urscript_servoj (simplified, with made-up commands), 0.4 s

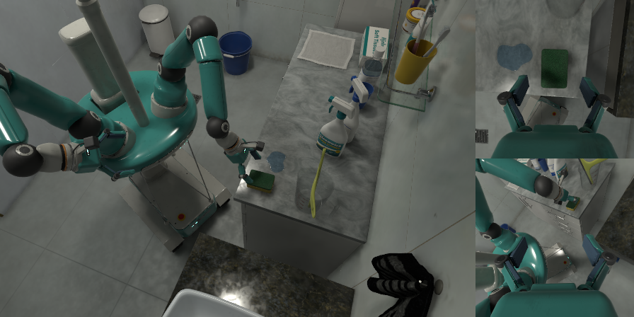R joints 11 -3 101 37 78 108, 406 -179 370, 21 80 -56, 84 -44 -32, 96. L joints -19 37 107 108 -41 99, 570 133 89, 46 22 -86, 45 -90 1, 90. Torso joints 538. Camera 942 -273 1044, -40 35 -85, 71 71 -4
right: servoj([0.1893, -0.0589, 1.7615, 0.6459, 1.3684, 1.8778])
right: rq_move(0)
left: servoj([-0.3289, 0.6402, 1.8730, 1.8860, -0.7208, 1.7340])
left: rq_move(16)
set_torso([0.538])

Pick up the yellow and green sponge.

right: servoj([0.1888, -0.0569, 1.7598, 0.6456, 1.3679, 1.8786])
left: servoj([-0.3145, 0.6699, 1.8529, 1.8879, -0.7158, 1.7310])
